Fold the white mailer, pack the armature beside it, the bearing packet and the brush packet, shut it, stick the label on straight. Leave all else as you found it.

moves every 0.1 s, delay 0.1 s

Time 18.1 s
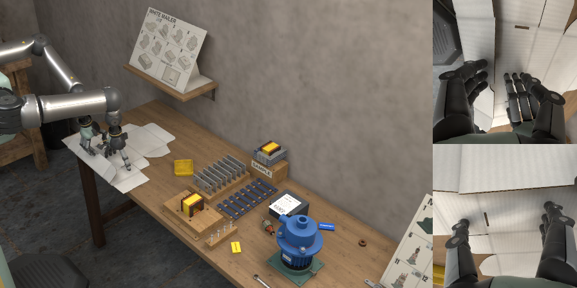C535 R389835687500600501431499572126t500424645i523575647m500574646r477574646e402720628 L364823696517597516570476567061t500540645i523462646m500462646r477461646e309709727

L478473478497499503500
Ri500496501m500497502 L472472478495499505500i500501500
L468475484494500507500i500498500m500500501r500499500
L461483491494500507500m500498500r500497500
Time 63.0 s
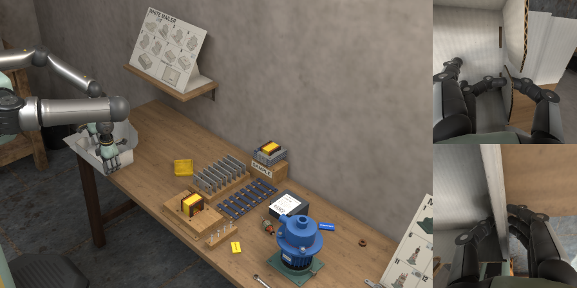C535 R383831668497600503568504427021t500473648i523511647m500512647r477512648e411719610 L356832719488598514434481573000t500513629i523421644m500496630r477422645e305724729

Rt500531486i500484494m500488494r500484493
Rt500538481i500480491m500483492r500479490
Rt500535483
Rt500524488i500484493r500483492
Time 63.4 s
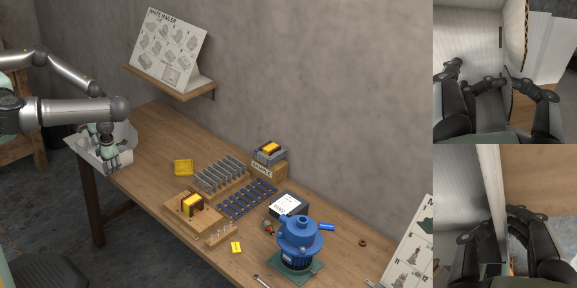C535 R383832667498600502568503427005t500485644i523506646m500507645r477508646e411719610 L356832719488598514434481573000t500513629i523421644m500496630r477422645e305724729

hold
Rt500523488
Ri500484492m500487494
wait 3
R498498502500500500500
R498500502497500498500
R498502503495500495500
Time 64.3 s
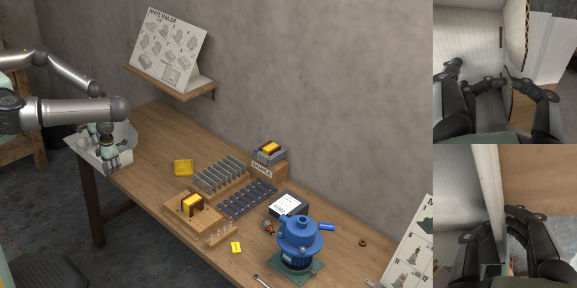C535 R383832667498600502568502426004t500486644i523506646m500507645r477507646e411719610 L356832719488598514435481573000t500513629i523421644m500496630r477422645e305724730

R498504503494500494500i500484492r500482491
R498506503493500494500
R498507503494500495500t500522489
R498508502495500495500t500524487i500486493m500489495r500485493
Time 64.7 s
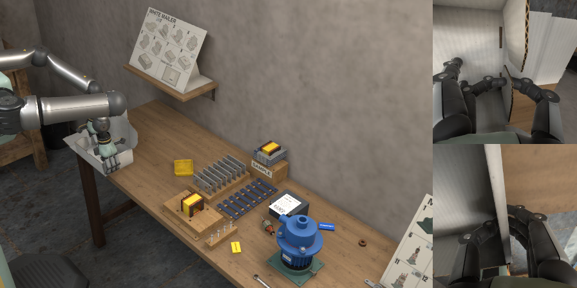C535 R383832668507599492567489427003t500487643i523506646m500507645r477508646e407719619 L356831719488598515435481573000t500513629i523421644m500496630r477422645e305724729

R499508502497500497500
hold
hold
R500506501502500502500 Lt500495497m500507496
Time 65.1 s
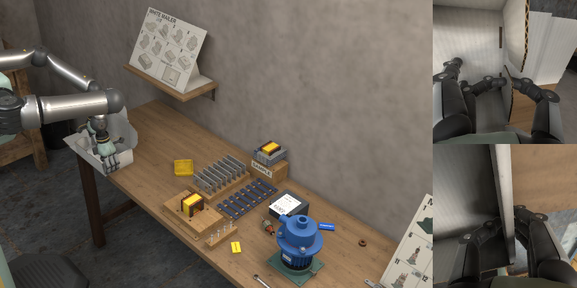C535 R383833668511599489567484428003t500488642i523508646m500509645r477509646e405719624 L356832719488598515434481573000t500513629i523421644m500496630r477422645e305724729

R501504501504499504500 L497506499t500500499i500501500m500501500r500501500
R503502501505499505500 L497502499t500501500i500501500m500499500r500501500
R504500502506499506500 L497497499t500501500i500501500r500501500e509493493
R504498502506499505500 L498489499t500501500i500500501m500499500r500500501e508485495
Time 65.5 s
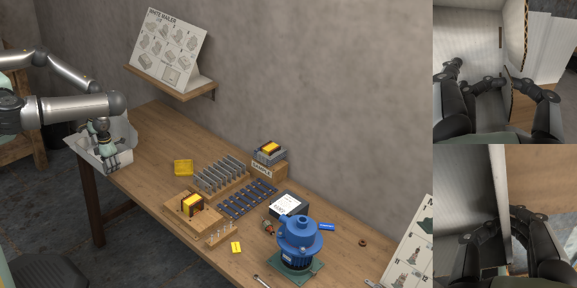C535 R383832668505600494569492428003t500487643i523507646m500508645r477509646e407719620 L355831719487598515435480573002t500514629i523421644m500495630r477422644e305724729

R502496501505499504500 L499479499t500501500m500498500e505479498
L499470498t500505500i500498499m500494500r500498499e504471499
R499497499502500501500e501500497 L498465499t500508500i500488493m500489500r500488493e504465499
R499499499 L498466499t500511501i500483490m500486500r500484490e503466498
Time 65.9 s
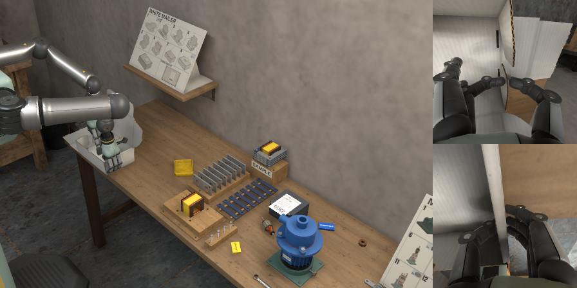C535 R384831669501600499570499428004t500487643i523507646m500508645r477508646e410718614 L355824719486598516436478573005t500516629i523421645m500493630r477421645e307714729

L499472500t500511501i500486492m500486501r500486492e503472496
Rt500525486i500485494r500486494 L499484500t500512501i500488491m500487501r500489493e502484497
Lt500508500i500492493m500491500r500492494
Lt500504500i500493494r500493494
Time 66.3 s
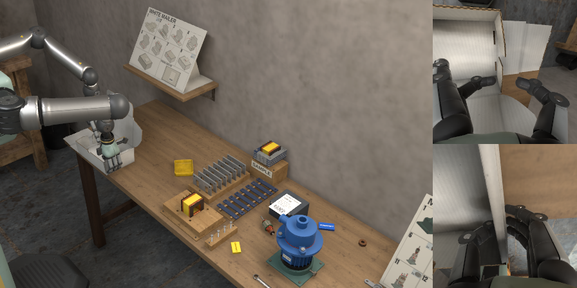C535 R384831669500600500570500428004t500486643i523507646m500508645r477508646e410718613 L355812718485598516436478574035t500528630i523403634m500476631r477404635e308702729

L499500500t500501500r500495496
Lt500499499r500496497
hold
L499499499
R498499499 L499499498
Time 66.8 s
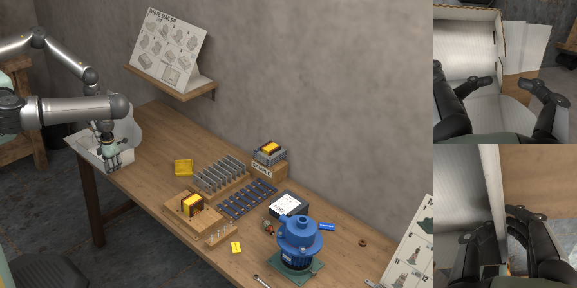C535 R384831669500600500570500428004t500486643i523507646m500508645r477508646e410718613 L355812719485598516436478573040t500530629i523398629m500472630r477397629e308702729

hold
R499499499
hold
hold
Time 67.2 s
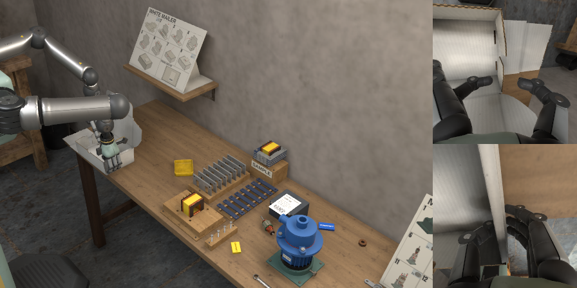C535 R384831669500600500570500428004t500486643i523507646m500508645r477508646e410718613 L355812718485598516436478573040t500530629i523398629m500472630r477397629e308702729

Lt500501502i500501501m500498502r500502501
Lt500509509i500508506m500488510r500508506
Rm500489496 Lt500525517i500518513m500471517r500517512
Lt500538515i500524515m500465514r500524514
Lt500537508i500522512m500470507r500522512
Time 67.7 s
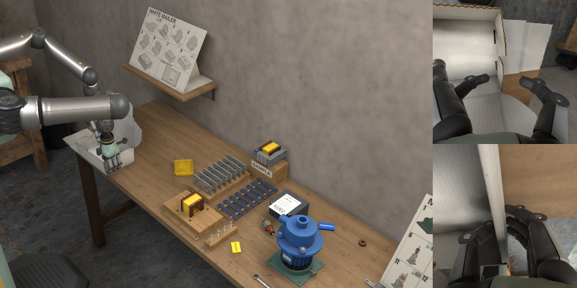C535 R384831669500600500570500428004t500486643i523507646m500508645r477508646e410718613 L355812718485598516436478573060t500538637i523404635m500460640r477404634e308702729

Li500514507
Lt500513498m500490499
Lm500494499
hold
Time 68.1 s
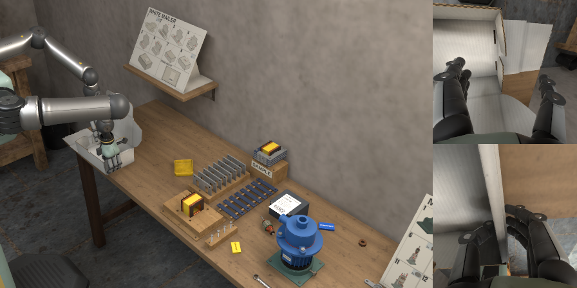C535 R384831669500600500570500428004t500486643i523507646m500508645r477508646e410718613 L355812718485598516436478573126t500574645i523425646m500430647r477425646e308702729

Lt500498499i500502499m500505500r500504500
Lt500500499i500514504m500518505r500516505
Li500518505m500518505r500518505
Lt500498499i500518504m500518503r500518504
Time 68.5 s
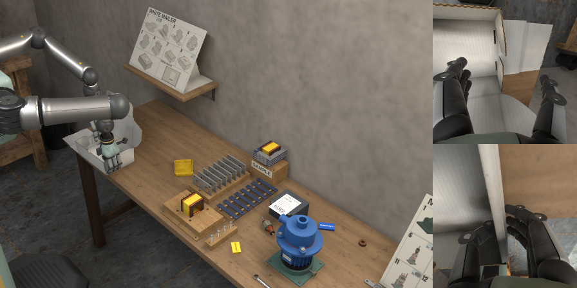C535 R384831669500600500570500428004t500486643i523507646m500508645r477508646e410718613 L355812718485598516436478573123t500573645i523429647m500433648r477430647e308702729

Lt500497500i500518503m500518502r500518503
Rt500526485i500485493r500487495 Li500518502m500518502r500518502
Lt500494501i500518501m500518500r500518501
Lt500493501i500518500m500518499r500518500
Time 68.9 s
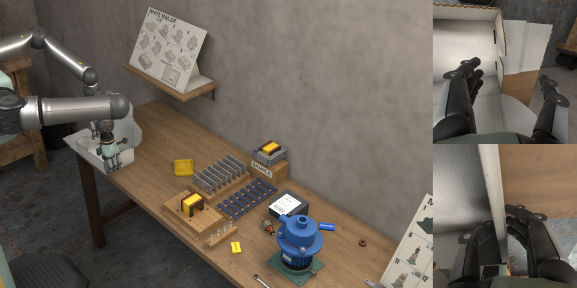C535 R384831669500600500570500428004t500487643i523507646m500508645r477508646e410718613 L355812718485598516436478573100t500572644i523451652m500454652r477452652e308702729

Lt500491501i500518499m500518498r500518499
Lt500489500i500518498m500517497r500518498
Lt500489500i500517497m500517496r500517497
Li500517496m500515496r500515496
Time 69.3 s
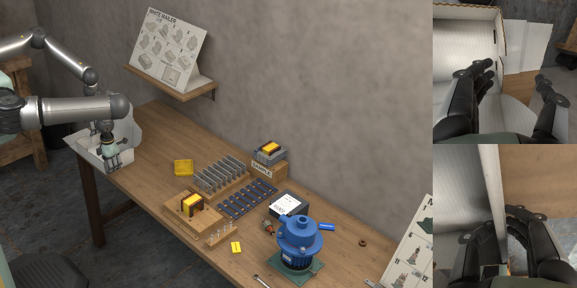C535 R384831669500600500570500428004t500487643i523507646m500508646r477508646e410718613 L355812718485598516436478573071t500564645i523472652m500475650r477474652e308702729

Li500513496r500511496
L494499503498504499500r500507497
L486500510495513497500
L478501517492521496500
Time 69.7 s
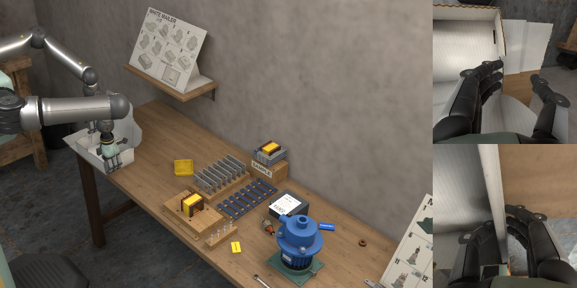C535 R384831668500600500570500428004t500487643i523507646m500508646r477508646e410718613 L355812718485598516437478574050t500556645i523488648m500489647r477488648e306702730

R498499500500500500500 L471501522490527495500
L468501525489530493500
L468501525489532492500
L468502525490533491500e437505526
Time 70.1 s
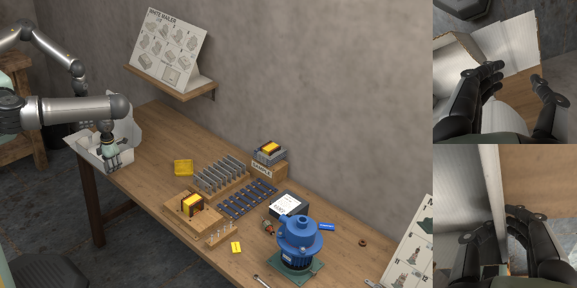C535 R384832669500600500570500428004t500487643i523507646m500508646r477508646e410718613 L344813728498600505470494595048t500556645i523490647m500490647r477490647e287698743

L471502523491532489500e438513520
L474502521493533488500e442514514
L478502518494533487500e451514508
L482502515495533486500e456516505
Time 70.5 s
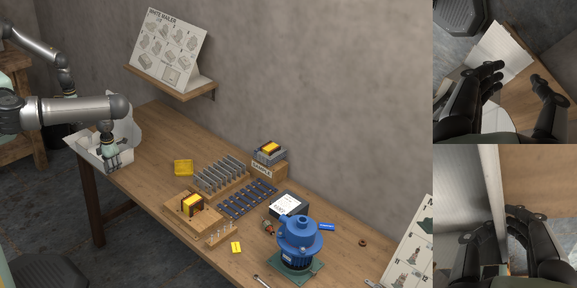C535 R384832669500600500570500428004t500487643i523507646m500508646r477508646e410718613 L332814738513599490519507598048t500556645i523490647m500490647r477490647e259702752

L486503511497531485500
L487504511498531484500e471513500
L489503510499531482500e475511500
L489503509500530482500e482508499
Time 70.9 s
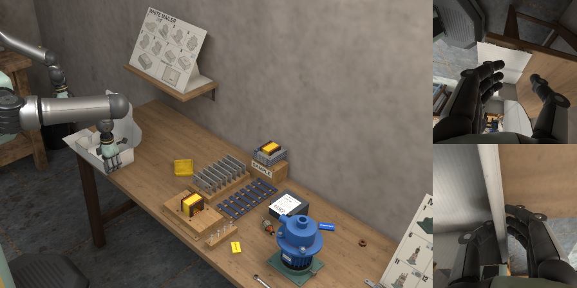C535 R384832669500600500570500428004t500487643i523507646m500508646r477508647e410718613 L325815744526593475564502577048t500556645i523490647m500490647r477490647e242707753

L489503509502531481500e485510499
L489505509503530480500e486514497
L490505509504528478500e490510499
L491505508505527477500e494508499
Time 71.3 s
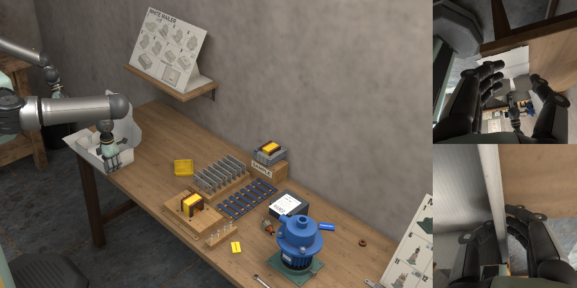C535 R384832669500600500570500428004t500487643i523507646m500508646r477508647e410718613 L320817748537585463589479541048t500556645i523490647m500490647r477490647e233712752

L490505508506527477500e497510499
L490506507507526477500e498514499
L491505508508525476500
R500498498502500502500 L491505508509523475500
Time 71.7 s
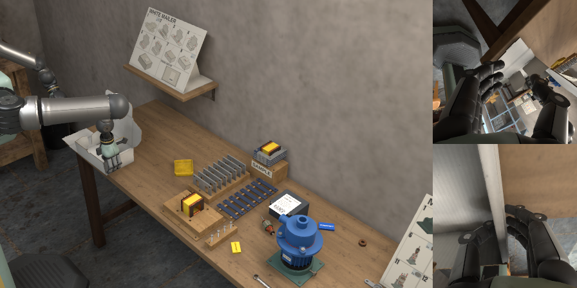C535 R384832669500600500570500428004t500487643i523507646m500508646r477508647e410718613 L317819752548574452584446501048t500556645i523490647m500490647r477490647e230716751

R501498498505500505500 L491506507509522475500
R502499496509500508500 L492509505508519477500
R503500495511500510500 L495511503507515482500
R503499495512500511500 L497514501505510487500
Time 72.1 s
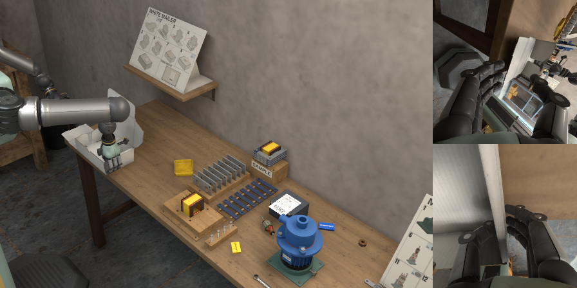C535 R384831668494600506569509429004t500487643i523507646m500508646r477508646e413719606 L313823756555561444554422468048t500556645i523490647m500490647r477490647e232721751

R503499496512500511500 L500516499503505492500
R502499496511500510500 L500513498501502497500
R502499496510500509500
R501499497507500506500 L500500499
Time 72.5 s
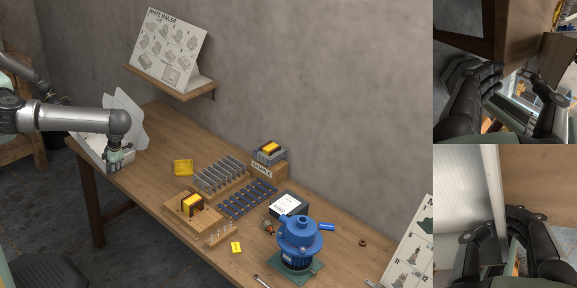C535 R385831667478595522566531432004t500487643i523507646m500508646r477508646e415721590 L313829756557557441540418460048t500556645i523490647m500490647r477490647e236727750

R501498498504500503500
R499499499
hold
hold
